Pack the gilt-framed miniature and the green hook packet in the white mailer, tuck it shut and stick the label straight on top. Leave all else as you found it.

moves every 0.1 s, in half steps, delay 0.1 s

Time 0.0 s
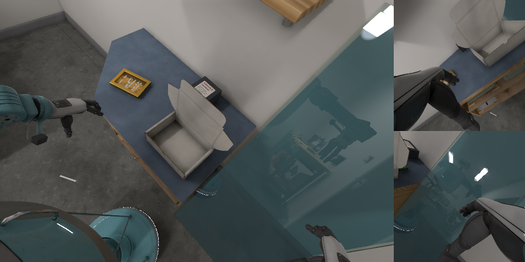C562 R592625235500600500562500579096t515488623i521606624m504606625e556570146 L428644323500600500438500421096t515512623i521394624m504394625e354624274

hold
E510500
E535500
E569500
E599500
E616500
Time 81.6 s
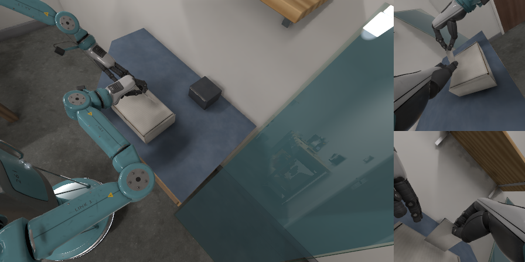C562 R469641360547577544562436546000t515539623i520550625m505552624e479631273 L434656386505600499405506531030t555396574i526356596m504347602e347577382

R476530472m500497499e501516493
R478532473e501514493
R481534479
R485536484
R488536487
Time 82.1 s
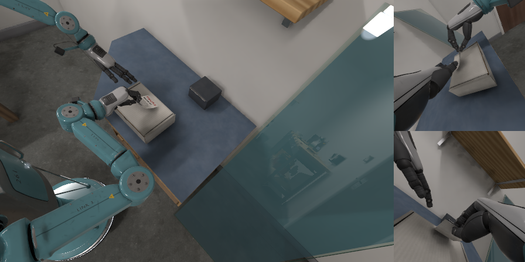C562 R463649354547577544562436546000t515539623i520549625m505552624e479636271 L434656386505600498405506531030t555396574i526356596m504347602e347577382

R489536488
R489536488
R489534488
R491526492e498508496
R494516495
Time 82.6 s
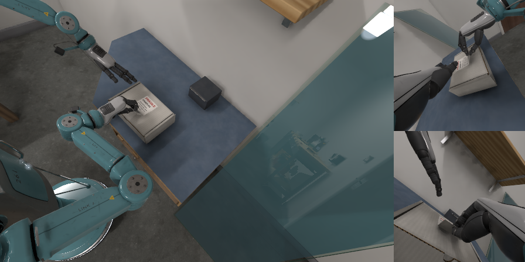C562 R460658350547577544562436546000t515539623i520549625m505552624e478641270 L434656386505600498405506531030t555396574i526356596m504347602e347577382

R497508497
hold
hold
hold
L516506490500504503500
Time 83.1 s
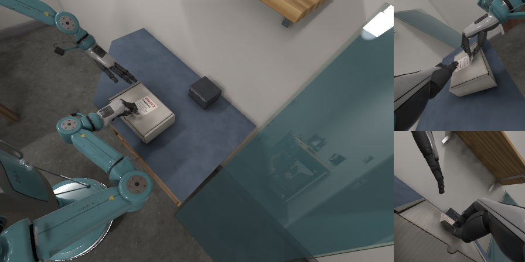C562 R460660350547577544562436546000t515539623i520549625m505552624e477641270 L434656386505600499405506531030t555396574i526356596m504347602e347577382

L532510480502510504500e536518501
L545514472502514507500e544530503
L549516473502514507500e547536503
L550516472503514505500e557534498
L547518472503514505500e552530494
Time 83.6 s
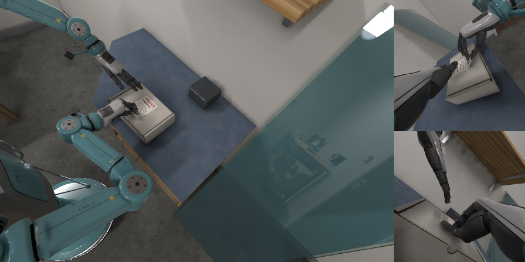C562 R460659350547577544562436546000t515539623i520549625m505552624e478641270 L443659381500600500409500541030t555396574i526356596m504347602e359584382

L537526479503512505500e542534494
L523530485
L506534492
L503528497500502500500
L498524499500502500500
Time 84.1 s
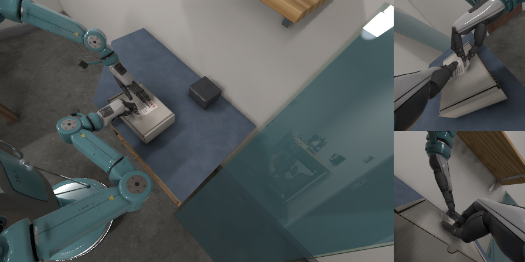C562 R460660350547577544562436546000t515539623i520549625m505552624e477641270 L449666376497600502412497547030t555396574i526356596m504347602e366590382

L500514500
L497510500
hold
Ri500489495m500499500 Lm500502503
Lm500503504
